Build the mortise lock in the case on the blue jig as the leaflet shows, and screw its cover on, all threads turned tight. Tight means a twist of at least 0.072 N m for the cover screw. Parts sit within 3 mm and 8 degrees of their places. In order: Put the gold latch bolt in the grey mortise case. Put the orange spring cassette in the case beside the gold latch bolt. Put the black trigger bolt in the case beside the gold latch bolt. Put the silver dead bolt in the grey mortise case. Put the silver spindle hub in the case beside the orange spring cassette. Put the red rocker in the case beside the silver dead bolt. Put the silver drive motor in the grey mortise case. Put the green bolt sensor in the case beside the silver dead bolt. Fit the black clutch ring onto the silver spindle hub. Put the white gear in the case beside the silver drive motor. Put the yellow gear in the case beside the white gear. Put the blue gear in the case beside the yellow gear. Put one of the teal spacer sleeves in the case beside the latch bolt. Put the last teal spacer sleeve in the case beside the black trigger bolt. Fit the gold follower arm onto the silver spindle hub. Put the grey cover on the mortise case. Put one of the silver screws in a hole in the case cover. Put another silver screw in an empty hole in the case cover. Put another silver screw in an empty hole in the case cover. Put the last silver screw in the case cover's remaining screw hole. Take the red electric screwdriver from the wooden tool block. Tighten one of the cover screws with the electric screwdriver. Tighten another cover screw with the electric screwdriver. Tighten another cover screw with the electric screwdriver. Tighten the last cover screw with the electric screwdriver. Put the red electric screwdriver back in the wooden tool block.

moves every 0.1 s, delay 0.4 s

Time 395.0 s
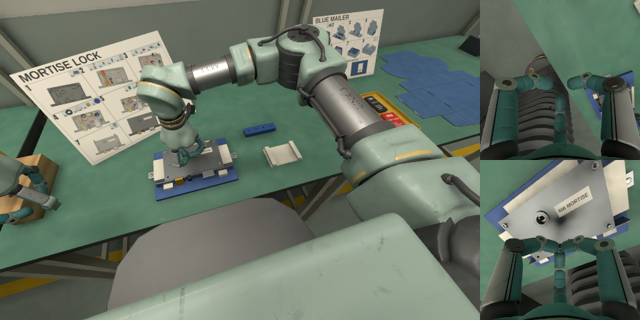C555 R455613332500600500574500433005t500489632i509505631m491505632e523542342 L395589286500600500466500594025t500521632i518490633m482490633e354541231

R499504498500500501500
hold
R501500499
hold
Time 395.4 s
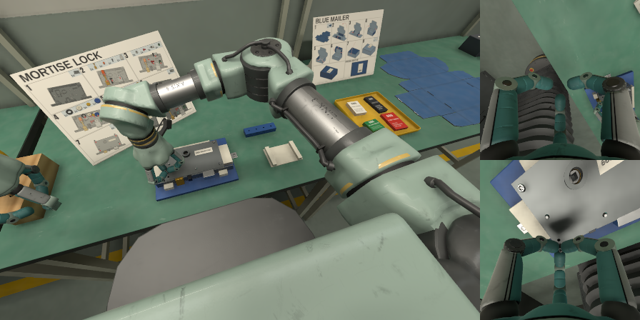C555 R442617322500600500574500433005t500489632i509505631m491505632e510546337 L396589287500600500466500594025t500521632i518490633m482490633e354541231

hold
hold
hold
hold
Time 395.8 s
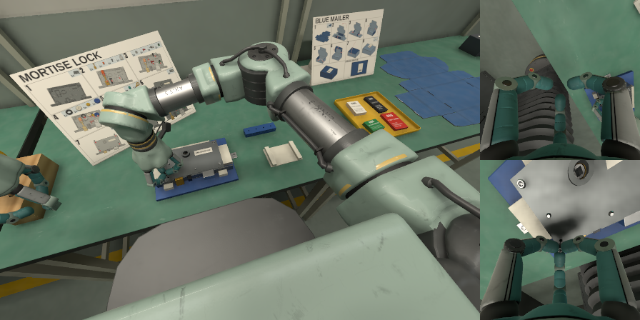C555 R441618322500600500574500433005t500489632i509505631m491505632e509547337 L396589287500600500467500594025t500521632i518490633m482490633e354541231

hold
hold
R502498499
hold
hold
Ri498498499m504499498
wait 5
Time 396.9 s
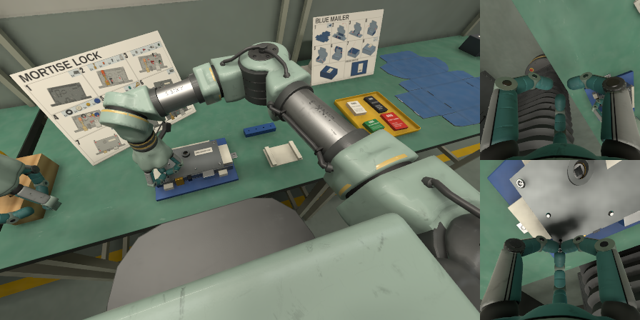C555 R441618322500600500574500433005t500489632i510505632m491505632e509547337 L396589287500600500466500594025t500521632i518490633m482490633e354541231

R502500500i496499498
R502501500
R502503501
R502503500
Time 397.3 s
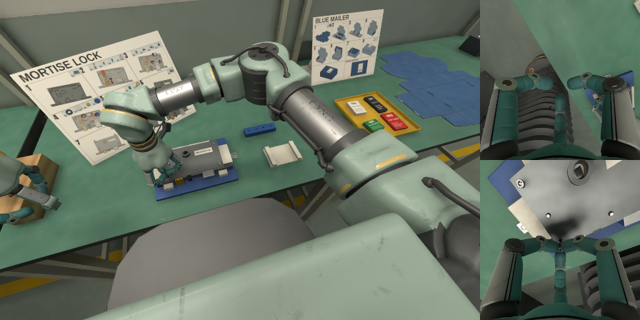C555 R441618322500600500574500433005t500489632i510505632m492505632e509547337 L396589287500600500466500594025t500521632i518490633m482490633e354541231

R501503500
R501502499
hold
hold
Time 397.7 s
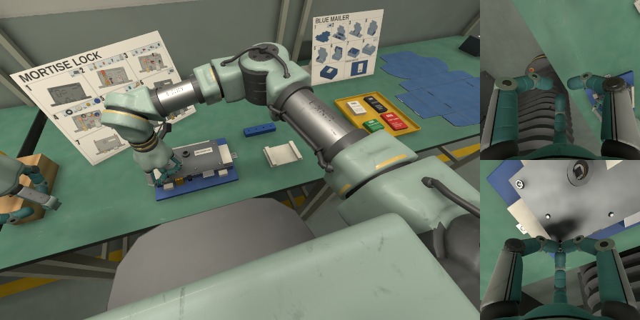C555 R441619322500600500574500433005t500489632i509506632m492505632e510548337 L396589287500600500466500594025t500521632i518490633m482490633e354541231

hold
Ri497498498m502498499
hold
hold
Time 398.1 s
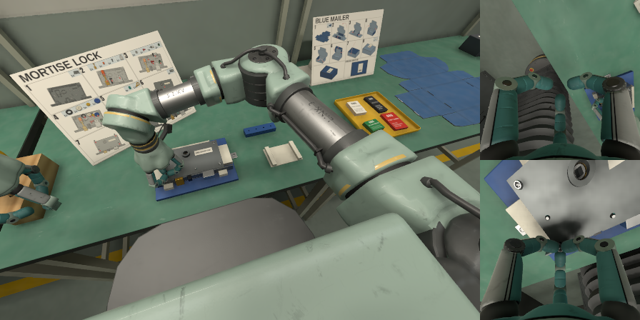C555 R441620322500600500574500433005t500489632i509506632m492505632e510548337 L396589287500600500466500594025t500521632i518490633m482490633e354541231

hold
R502499499
hold
hold
hold
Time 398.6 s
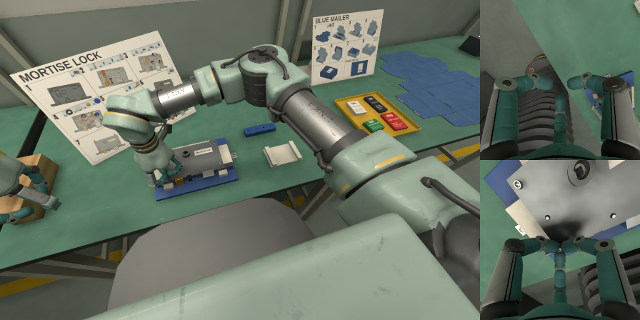C555 R441620322500600500574500433005t500489632i509506632m491505632e509548337 L396589287500600500466500594025t500521632i518490633m482490633e354541231

R501500499
hold
R501501499
hold
R502501499
hold
R502501499i497497498m503498498
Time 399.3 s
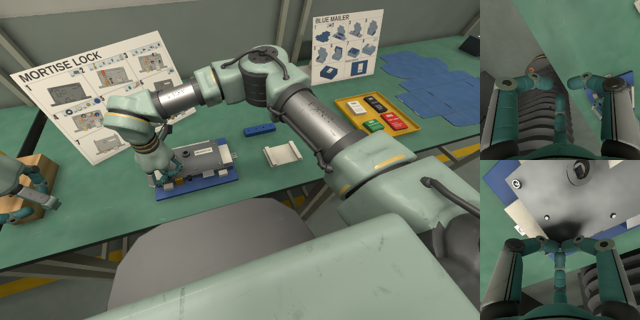C555 R442620322500600500574500433005t500489632i509506632m491505632e510548337 L396589287500600500466500594025t500521632i518490633m482490633e354541231

hold
R501501500
hold
R501501500
